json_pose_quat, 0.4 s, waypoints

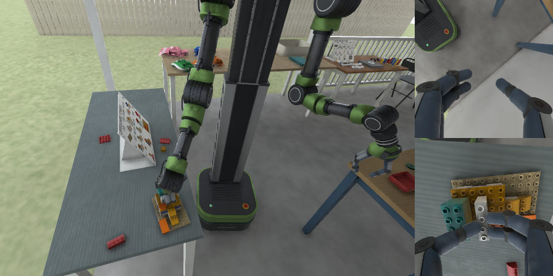R 446 -393 87, -6 -1 -100, 91 40 -6, 6, tips 0 -12 128, 12 11 130, -12 11 130. L 460 402 313, 0 0 -100, 57 82 0, 38, tips 0 28 146, 12 -27 146, -12 -27 147. Base. Camera 961 -293 879, -76 7 -65, 3 100 8
{"right": {"position": [0.446, -0.393, 0.087], "rotation": [0.024, -0.545, -0.838, 0.022], "gripper": 0.006, "thumb": [0.000, -0.012, 0.128], "index": [0.012, 0.011, 0.130], "middle": [-0.012, 0.011, 0.130]}, "left": {"position": [0.460, 0.402, 0.313], "rotation": [0.002, 0.300, 0.954, 0.000], "gripper": 0.038, "thumb": [0.000, 0.028, 0.146], "index": [0.012, -0.027, 0.146], "middle": [-0.012, -0.027, 0.147]}, "base": [0.000, 0.000, 0.000]}

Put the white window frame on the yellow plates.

{"right": {"position": [0.445, -0.394, 0.090], "rotation": [0.026, -0.545, -0.837, 0.026], "gripper": 0.013, "thumb": [0.000, -0.015, 0.128], "index": [0.012, 0.015, 0.131], "middle": [-0.012, 0.014, 0.130]}, "left": {"rotation": [0.002, 0.301, 0.954, -0.001], "gripper": 0.036, "thumb": [0.000, 0.027, 0.145], "index": [0.012, -0.026, 0.146]}}
